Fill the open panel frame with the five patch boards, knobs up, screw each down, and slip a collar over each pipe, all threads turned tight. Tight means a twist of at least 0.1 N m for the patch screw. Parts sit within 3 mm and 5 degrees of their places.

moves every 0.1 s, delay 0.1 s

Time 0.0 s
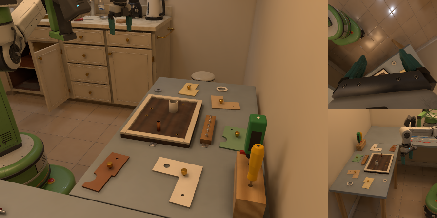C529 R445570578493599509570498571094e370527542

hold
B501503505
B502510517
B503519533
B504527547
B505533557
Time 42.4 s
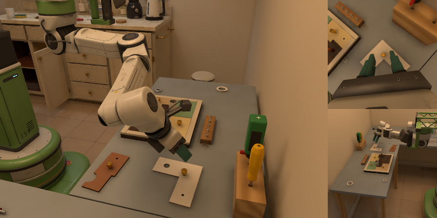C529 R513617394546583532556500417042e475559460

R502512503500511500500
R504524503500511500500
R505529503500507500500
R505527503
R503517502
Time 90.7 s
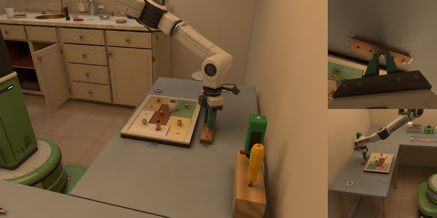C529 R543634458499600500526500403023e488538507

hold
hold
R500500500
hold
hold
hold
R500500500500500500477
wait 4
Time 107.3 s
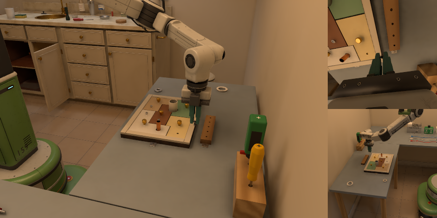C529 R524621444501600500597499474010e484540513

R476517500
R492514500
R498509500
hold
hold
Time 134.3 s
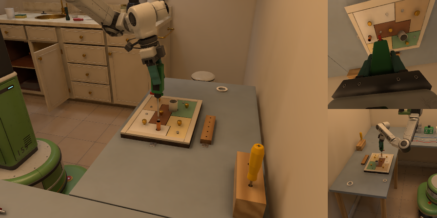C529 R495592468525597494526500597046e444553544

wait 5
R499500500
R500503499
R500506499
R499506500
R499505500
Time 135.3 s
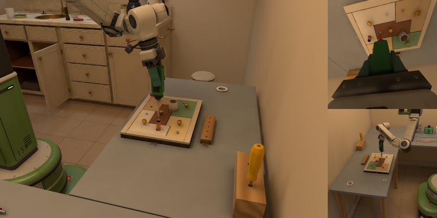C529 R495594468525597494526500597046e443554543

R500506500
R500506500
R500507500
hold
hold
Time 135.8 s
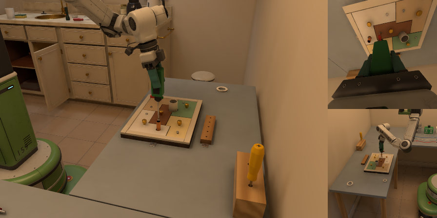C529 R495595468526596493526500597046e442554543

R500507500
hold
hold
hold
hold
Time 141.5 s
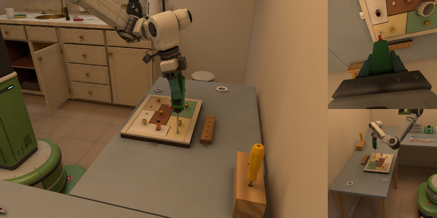C529 R513595446526596493527500596046e466555524

hold
hold
hold
R500507500
hold
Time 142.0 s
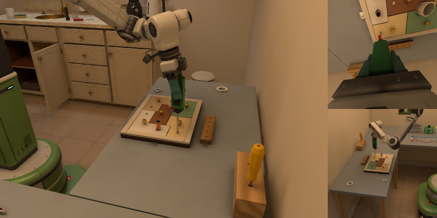C529 R513595446526596493527500596046e466555524

R499507500
R499507500
hold
R500508500
hold
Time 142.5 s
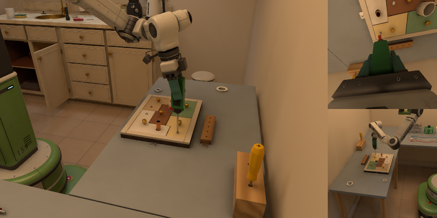C529 R513596446526596493527500596046e465556524

hold
hold
hold
R499507499
R499508499
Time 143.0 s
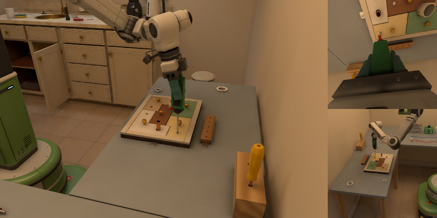C529 R513596446525596493525501597046e465556524

hold
R499507499501502500500
hold
hold
R499504500500499501500
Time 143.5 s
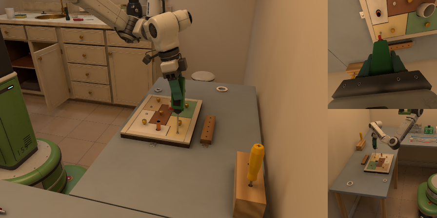C529 R513596446526596493525500597046e465556524

R499498500500497501500
R499484500
R501469498500501501500
R507462492500503500500
R514466483500504500500e532470489
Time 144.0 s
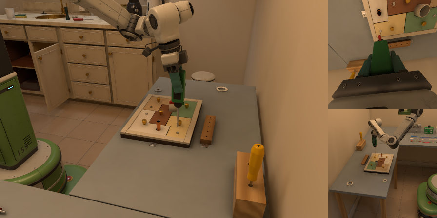C529 R514588445525597494524500597046e468554523

R526478469e539465478
R538490457e538474462
R542496451e533482452
R542497450500500499500e528484449
R542497450e524482447
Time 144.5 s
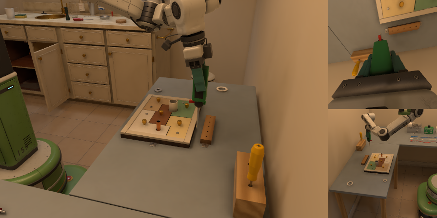C529 R534579422524597493526500596046e490538502

R542498450e520481445
R543497451e515482442
R543497452e510482439
R539498456
R534500462
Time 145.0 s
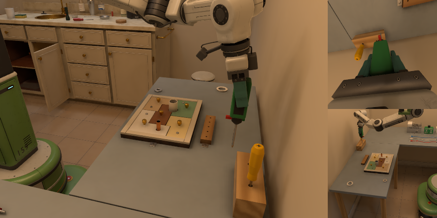C529 R555578398524597493526500596046e497530476

R522506476
R510511490
R504509499
hold
hold
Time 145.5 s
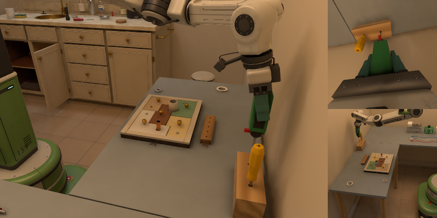C529 R563582389525597493526500596046e497525458

hold
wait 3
R499503500
R499507500
R499510500
R499513500
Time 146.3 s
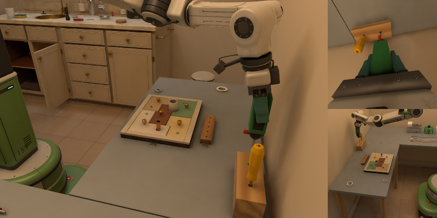C529 R562584389525597493526500596046e496526458

R499521500
R499527500
R500525500
R499520500
R500513501
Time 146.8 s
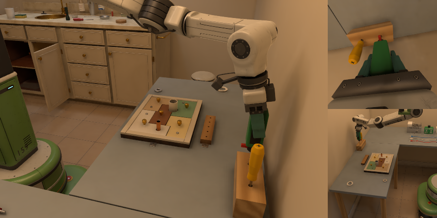C529 R562596389525597493526500596046e494531456

R500509501
R499503500
R499500500
hold
hold
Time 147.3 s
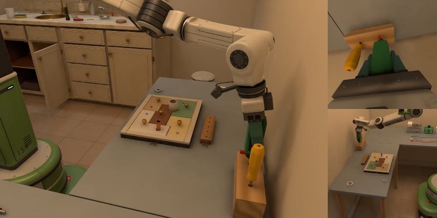C529 R562601389525597493526500596046e493532455

R500499500500500500516
hold
hold
R499499500
hold
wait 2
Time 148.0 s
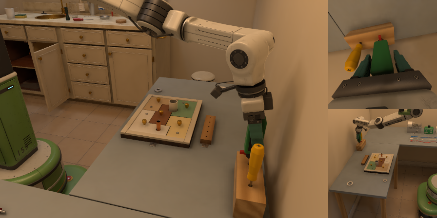C529 R562600389525597493526500596062e493532455

hold
R500492500500500500515
R500483500
R500467500e508485506
R500454501
R500444506500502502500
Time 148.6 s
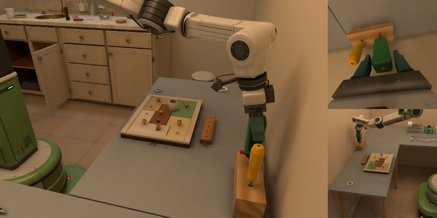C529 R562593389525597493526500596065e495530457

R499446514501506504500
R499471534504515507500
R498500553505523511500
R499517563507527513500
R499521564508527512500e501502528
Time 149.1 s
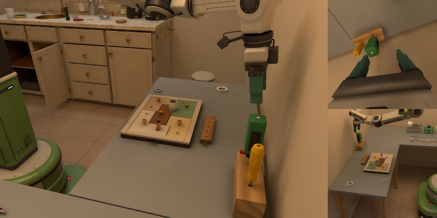C529 R562575407511599494550500586077e499524472

R498522564510527511500
R500521565511527510500
R500521564511527509500
R501520565512527508500
R502519566513527506500
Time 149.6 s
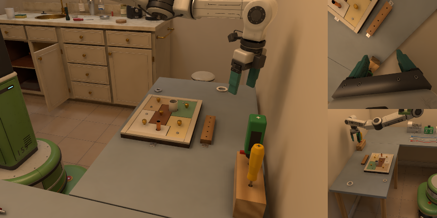C529 R562587442493599512586500550077e498525484

R503518566514527505500e496501525
R503517566515528504500e496499528
R504516566514528502500
R505517565514527500500
R505517565514527499500
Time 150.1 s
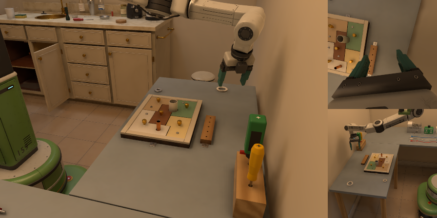C529 R563596474498593538600500506077e496525497

R506516564514527497500
R506516564514527496500e481501545
R507516563514527495500e477499545
R507516563513527493500e474500545
R507515562512527492500e471500544
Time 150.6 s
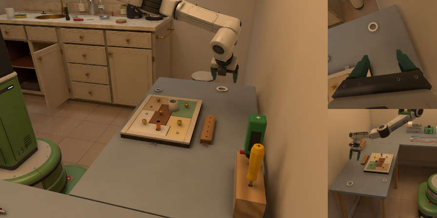C529 R566606510527579555590500455077e486527520

R508515561511527491500e469501541
R508515560510527489500e467503537
R508517557508526489500
R509525549506522490500
R510534539504517492500
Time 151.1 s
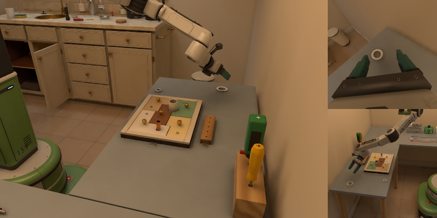C529 R571616546569558543553500415077e467531542

R510536523502510495500
R509532510
R506521502
R503510500
hold
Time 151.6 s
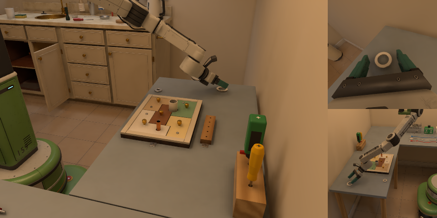C529 R575631554577553535541500409077e469542533

hold
R500499500
hold
hold
R503505502
R506511505
